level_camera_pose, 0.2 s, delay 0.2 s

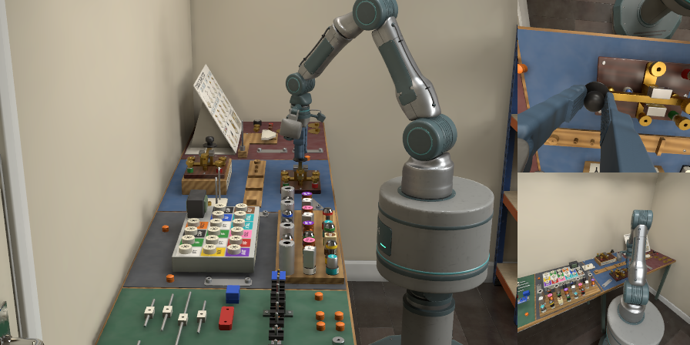R 132 786 2524, 0 100 1, -25 1 -97, 28. Base. Camera 1626, 0 32 95, 100 1 0
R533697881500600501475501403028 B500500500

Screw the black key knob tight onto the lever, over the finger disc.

R532697881499600501444500417022
